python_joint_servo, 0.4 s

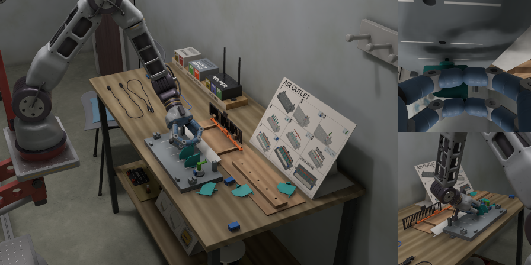R joints 11 35 124 -87 52 61, 755 -287 56, 3 -80 -60, 100 7 -3, 0, tips 18 -8 130, 18 6 130, -18 7 130, -18 -8 130. Torso joints 323. Base. Camera 175 -1574 980, 37 77 -52, 90 -44 -1
arm.servo_j([0.192, 0.603, 2.169, -1.517, 0.900, 1.063])
arm.gripper.move(0.000)
arm.move_thumb(0.018, -0.008, 0.130)
arm.move_index(0.018, 0.006, 0.130)
arm.move_middle(-0.018, 0.007, 0.130)
arm.move_ring(-0.018, -0.008, 0.130)
torso.move(0.323)
base.move(0.000, 0.000, 0.000)

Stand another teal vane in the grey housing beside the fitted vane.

arm.servo_j([0.193, 0.618, 2.168, -1.527, 0.898, 1.079])
arm.move_thumb(0.018, -0.006, 0.129)
arm.move_index(0.018, 0.004, 0.129)
arm.move_middle(-0.018, 0.004, 0.129)
arm.move_ring(-0.018, -0.005, 0.129)
